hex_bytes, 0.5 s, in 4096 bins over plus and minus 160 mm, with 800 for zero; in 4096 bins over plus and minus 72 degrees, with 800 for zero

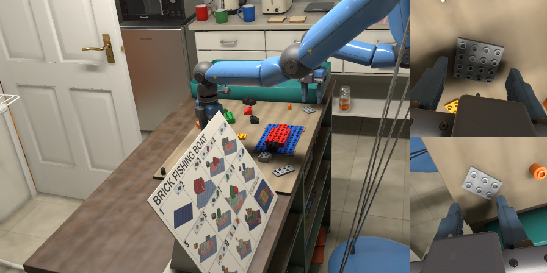R 320 742 1635, 0 100 0, -87 0 50, 46. L -60 743 1423, 0 100 0, -56 0 83, 78. Base. Camera 1657, -5 46 88, 99 11 0

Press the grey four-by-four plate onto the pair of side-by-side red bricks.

80080080080080080083F7F47F796080280082599B800800800
